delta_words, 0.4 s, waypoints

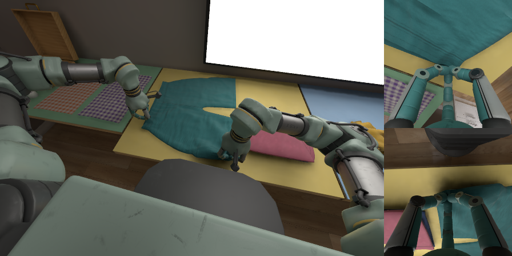R 145 488 214, 0 100 0, -72 0 69, 2, tips 0 -11 144, 7 4 143, -8 4 142. L -227 487 412, 0 100 0, 72 0 -69, 0, tips 0 7 144, 4 -1 142, -5 -2 143. Base. Camera 543, 0 81 58, 100 0 0

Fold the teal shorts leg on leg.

R up 15 tipaway 0 open 15t500521486i476486480m525486480 L up 14 tipaway 0t500498503i501498505m501500504
